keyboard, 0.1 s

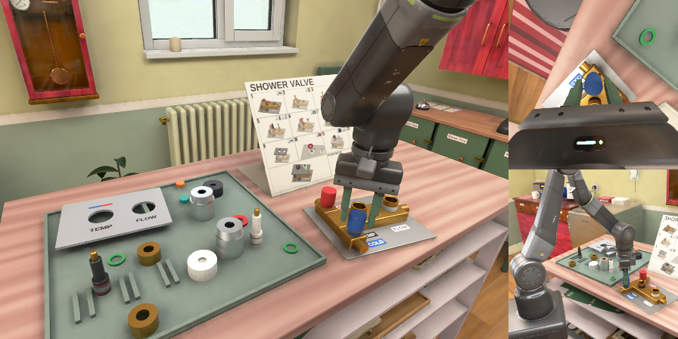R 213 349 497, 0 100 -1, -94 0 34, 40. Base. Camera 418, 1 45 89, 100 -3 0

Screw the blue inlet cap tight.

> d1 q2 x16
